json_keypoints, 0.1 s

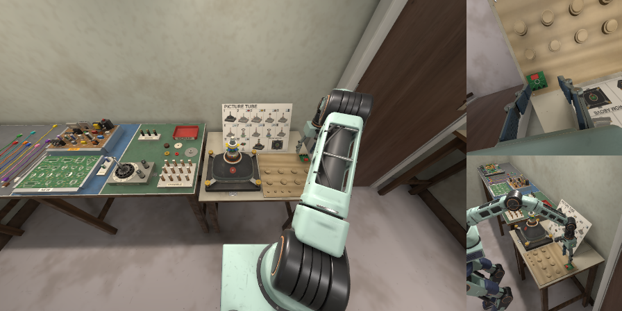R 610 -280 96, -2 0 -100, 3 100 0, 69. Base. Camera -2 135 752, 66 0 -75, 0 -100 0
{"arm": {"points": [611.5, -280.4, 216.2, 608.2, -324.5, 96.1, 611.2, -235.8, 96.3]}, "base": [0.0, 0.0, 0.000]}

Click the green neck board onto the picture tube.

{"arm": {"points": [615.4, -302.2, 196.3, 615.3, -346.1, 76.1, 614.3, -257.3, 76.4]}, "base": [-0.2, 0.0, 0.000]}
